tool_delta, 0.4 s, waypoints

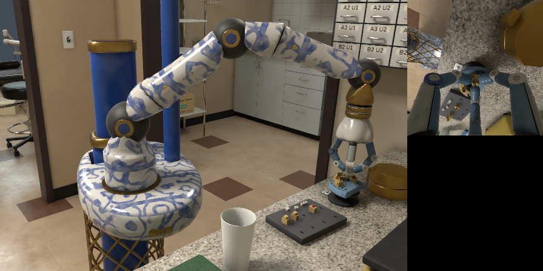R 379 396 874, -1 100 -3, 58 -2 -82, 14, tips 0 -15 132, 13 8 132, -13 7 132. Base. Camera 463, 0 32 95, 100 -1 0

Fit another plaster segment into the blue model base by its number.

R497502501500500500486t500501500i498499499m502499498 B500500500
